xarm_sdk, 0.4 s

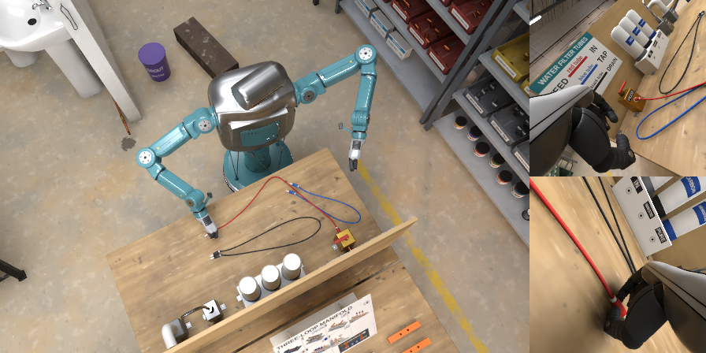R 522 -371 -2, 14 -22 -97, 93 37 6, 2, tips 18 34 106, 19 58 108, 6 44 68. L 478 339 179, 36 -5 -93, -81 47 -34, 14, tips 18 -27 106, 17 -67 108, 6 -43 74. Base. Camera 1080 -209 1897, -37 8 -93, 30 95 -3
right.set_servo_cartesian([522.2, -371.4, -2.1, 176.7, 14.6, 110.6])
right.set_gripper_position(19)
right.move_thumb(18.0, 33.5, 106.2)
right.move_index(18.6, 57.6, 108.2)
right.move_middle(6.2, 43.8, 67.7)
left.set_servo_cartesian([478.1, 339.4, 179.0, -159.8, 7.5, -117.5])
left.set_gripper_position(121)
left.move_thumb(17.7, -26.6, 105.9)
left.move_index(17.2, -67.2, 108.1)
left.move_middle(6.4, -43.3, 73.7)
base.move(0.0, 0.0, 0.0)

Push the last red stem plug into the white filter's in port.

right.set_servo_cartesian([522.1, -371.4, 23.5, 176.7, 14.6, 111.1])
right.set_gripper_position(0)
right.move_thumb(18.0, 40.6, 103.2)
right.move_index(19.5, 48.7, 104.4)
right.move_middle(6.2, 44.8, 63.8)
left.set_servo_cartesian([478.2, 339.3, 178.9, -159.8, 7.5, -117.5])
left.move_thumb(17.5, -26.5, 106.4)
left.move_index(17.2, -66.6, 107.8)
left.move_middle(6.3, -43.3, 73.1)
base.move(0.1, -0.1, 0.0)
